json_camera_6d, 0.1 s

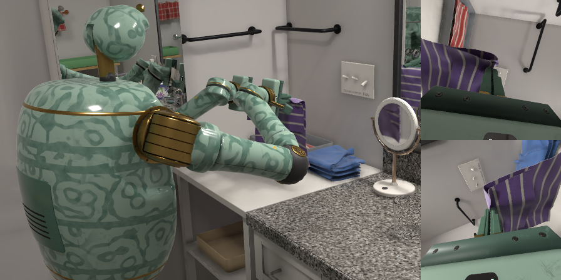R 234 -128 1625, 61 -5 79, -14 98 17, 2. L 159 -151 1749, 66 -2 75, 14 -98 -15, 2. Base. Camera 1508, -7 -96 -28
{"right": {"position": [0.234, -0.128, 1.625], "rotation": [0.784, 0.211, -0.584, -0.137, 0.976, 0.169], "gripper": 0.002}, "left": {"position": [0.159, -0.151, 1.749], "rotation": [-0.742, -0.201, 0.639, 0.137, -0.979, -0.149], "gripper": 0.002}, "base": [0.000, 0.000, 0.000]}

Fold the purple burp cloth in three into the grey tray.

{"right": {"position": [0.234, -0.128, 1.625], "rotation": [0.784, 0.211, -0.584, -0.136, 0.976, 0.170], "gripper": 0.000}, "left": {"position": [0.159, -0.151, 1.749], "rotation": [-0.743, -0.200, 0.639, 0.136, -0.979, -0.150], "gripper": 0.001}, "base": [0.000, 0.000, 0.000]}
